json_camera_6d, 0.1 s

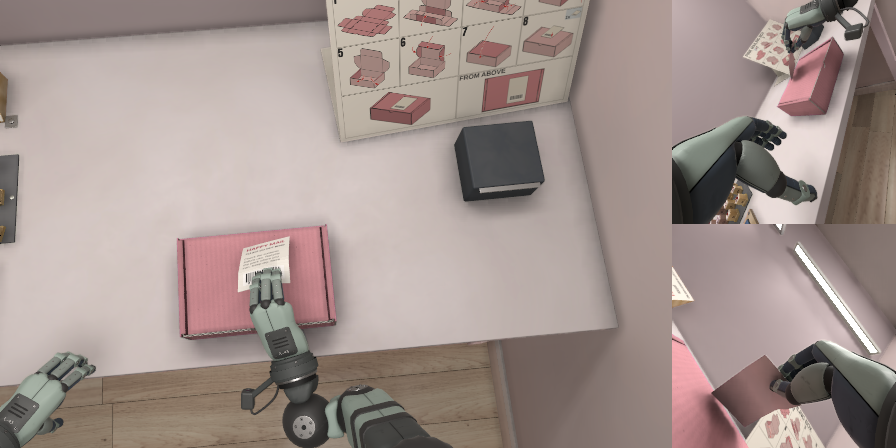R -102 78 841, -16 -73 67, -27 -62 -74, 0, tips 12 35 104, 17 43 105, 2 43 105, -10 42 101. L -364 237 819, 6 14 99, -45 89 -10, 70, tips 12 2 104, 18 -80 105, 3 -81 105, -11 -81 102. Base. Camera 1785, 1 -26 -97
{"right": {"position": [-0.102, 0.078, 0.841], "rotation": [-0.950, 0.296, 0.095, -0.268, -0.622, -0.736], "gripper": 0.000, "thumb": [0.012, 0.035, 0.104], "index": [0.017, 0.043, 0.105], "middle": [0.002, 0.043, 0.105], "ring": [-0.010, 0.042, 0.101]}, "left": {"position": [-0.364, 0.237, 0.819], "rotation": [0.894, 0.435, -0.112, -0.446, 0.890, -0.100], "gripper": 0.070, "thumb": [0.012, 0.002, 0.104], "index": [0.018, -0.080, 0.105], "middle": [0.003, -0.081, 0.105], "ring": [-0.011, -0.081, 0.102]}, "base": [0.000, 0.000, 0.000]}

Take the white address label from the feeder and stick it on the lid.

{"right": {"position": [-0.101, 0.082, 0.849], "rotation": [-0.951, 0.295, 0.097, -0.268, -0.623, -0.735], "gripper": 0.000, "thumb": [0.015, 0.053, 0.096], "index": [0.017, 0.031, 0.099], "middle": [0.004, 0.035, 0.100], "ring": [-0.010, 0.042, 0.101]}, "left": {"position": [-0.364, 0.237, 0.819], "rotation": [0.893, 0.435, -0.111, -0.446, 0.889, -0.101], "gripper": 0.070, "thumb": [0.012, 0.002, 0.104], "index": [0.018, -0.080, 0.105], "middle": [0.003, -0.081, 0.105], "ring": [-0.011, -0.082, 0.102]}, "base": [0.000, 0.000, 0.000]}
